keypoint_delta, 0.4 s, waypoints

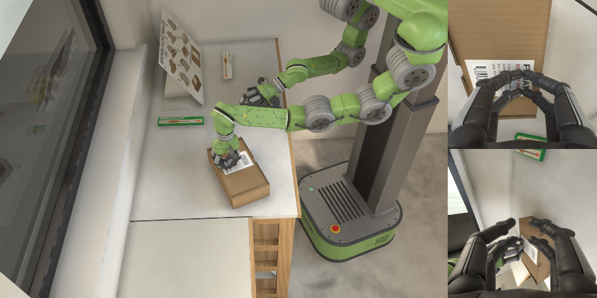R -13 1152 1150, -82 47 -33, 44 88 17, 21, tips 19 -18 146, 18 18 147, -18 18 146, -18 -18 146. L -88 1215 952, -5 100 -2, -93 -6 -37, 0, tips 19 9 144, 18 -7 143, -18 -7 144, -18 7 144. Base. Camera 1302, -6 76 64, 100 8 0

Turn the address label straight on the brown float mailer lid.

R502499500501504501496496500i500500500m500500500r500500500 L533491513486500495513501506t500506502i500492503m500493502r500508502 B500500500
